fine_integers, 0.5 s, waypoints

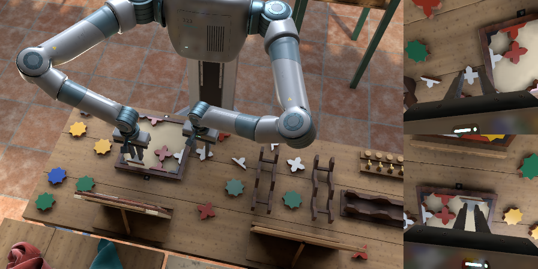R 474 -209 66, 0 -1 -100, -8 -100 1, 21. L 410 34 64, 0 -1 -100, -14 -99 1, 42. Base. Camera 1168 184 1429, -52 -10 -85, -17 98 -1
47443,-20865,6585,31321,-1269,-27,2058,40984,3446,6350,31273,-2251,-16,4158,0,0,0

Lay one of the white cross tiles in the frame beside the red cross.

47444,-20069,5623,31432,-654,9,1060,41317,4036,5197,31350,-2339,11,4158,5,-8,-1
